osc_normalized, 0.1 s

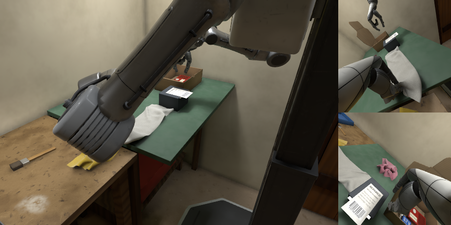R 434 -282 973, -1 0 -100, 99 16 -1, 17, tips 15 28 134, 17 74 136, 7 47 80, -11 43 71. L 469 131 865, 1 -4 -100, -8 100 -4, 0, tips 16 -38 134, 18 -53 135, 7 -48 68, -11 -46 60. Base. Camera -27 700 1350, 41 -77 -50, -88 -48 3

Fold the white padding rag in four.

[0.000, 0.000, 0.000, 0.000, 0.000, 0.000, 0.68, 0.000, 0.000, 0.000, 0.000, 0.000, 0.000, 0.000, 0.000, 0.000, 0.000, 0.000, 0.000, 0.000, 0.050, -0.005, 0.000, 0.000, 0.000, 1.00, 0.000, 0.000, 0.000, 0.000, 0.000, 0.000, 0.000, 0.000, 0.000, 0.000, 0.000, 0.000, 0.000, 0.000, 0.000]
